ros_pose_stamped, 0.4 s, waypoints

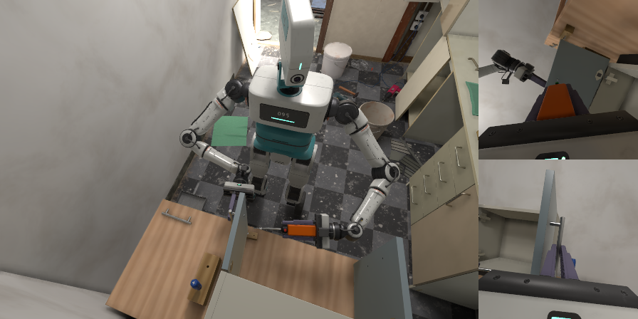R 568 -87 259, 95 16 26, 16 -99 0, 11. L 530 120 195, 25 -97 -6, 86 25 -45, 42. Base. Camera 877 104 1187, -51 -23 -83, -32 94 -6
right_pose: {position: {x: 0.5683, y: -0.0867, z: 0.2590}, orientation: {x: -0.605, y: -0.051, z: -0.792, w: 0.063}}
right_gripper: {position: 0.0112}
left_pose: {position: {x: 0.5304, y: 0.1203, z: 0.1955}, orientation: {x: 0.298, y: 0.663, z: -0.536, w: 0.430}}
left_gripper: {position: 0.0419}
base: {forward: 0.0000, left: 0.0000, turn_left: 0.000}

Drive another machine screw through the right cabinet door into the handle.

right_pose: {position: {x: 0.5684, y: -0.0868, z: 0.2591}, orientation: {x: -0.605, y: -0.051, z: -0.792, w: 0.062}}
right_gripper: {position: 0.0001}
left_pose: {position: {x: 0.5296, y: 0.1200, z: 0.1987}, orientation: {x: 0.267, y: 0.653, z: -0.557, w: 0.437}}
left_gripper: {position: 0.0319}
